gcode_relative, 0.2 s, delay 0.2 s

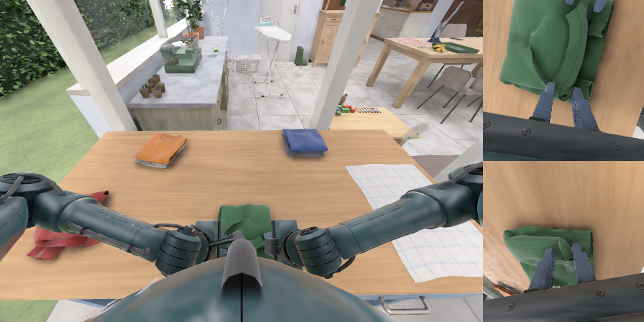R 303 -76 866, 39 26 -88, -91 -2 -41, 27. L 300 53 868, 39 -26 -88, -91 -1 -41, 26. Base. Head 0 45. Camera 111 0 1377, 71 0 -70, 0 -100 0

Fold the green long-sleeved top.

T1 G91 G1 X-11.3 Y-1.1 Z5.7 A0.0 B3.8 C0.0 S38.3
T2 G91 G1 X-12.0 Y1.3 Z5.6 A0.0 B3.8 C0.0 S37.7
